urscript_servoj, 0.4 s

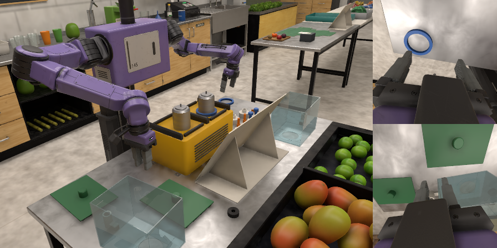R joints 119 68 43 107 -62 -80 -38, 465 -354 166, 0 1 -100, 100 9 0, 30. L joints 128 132 46 119 -71 -129 44, 231 520 117, -21 -2 -98, 3 -100 1, 94. Torso joints 786. Base. Camera 1118 -884 718, -58 68 -45, 77 64 -4
servoj([2.0718, 1.1848, 0.7501, 1.8754, -1.0893, -1.3958, -0.6718]) # right
rq_move(174) # right
servoj([2.2395, 2.3114, 0.8072, 2.0771, -1.2425, -2.2574, 0.7713]) # left
rq_move(0) # left
set_torso([0.786])
set_base([0.000, 0.000, 0.0000])

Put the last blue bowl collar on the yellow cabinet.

servoj([2.2540, 2.3420, 0.7522, 1.8646, -1.4408, -2.0378, 0.5258]) # left
set_base([0.000, 0.000, -0.0003])
